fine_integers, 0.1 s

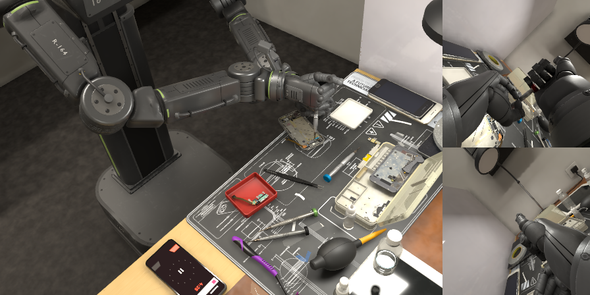R 563 189 160, 40 92 -2, 92 -40 5, 0, tips 46 84 65, 19 39 47, 4 38 45, -11 35 39, -24 36 53. L 548 134 83, 70 -72 0, -72 -70 0, 0, tips 15 -29 90, 16 -45 92, 5 -37 53, -8 -34 48, -18 -34 44. Base. Camera 937 -415 763, -53 39 -75, 69 72 -11
56283,18888,16007,-15073,-10399,-15308,0,4563,8362,6490,1937,3911,4736,404,3779,4519,-1089,3531,3923,-2380,3576,5294,54809,13431,8327,17482,-7403,17503,0,1467,-2891,9050,1568,-4503,9169,526,-3723,5304,-821,-3441,4799,-1800,-3422,4356,0,0,0

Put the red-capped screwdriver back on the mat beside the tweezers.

56293,18888,15979,-15051,-10367,-15327,0,4629,8384,6554,1950,4068,4651,405,3956,4422,-1101,3665,3862,-2454,3652,5158,54802,13265,8244,16915,-8028,16924,0,1471,-3594,8711,1677,-3897,8818,523,-3680,5332,-827,-3452,4774,-1772,-3425,4356,11,1,1
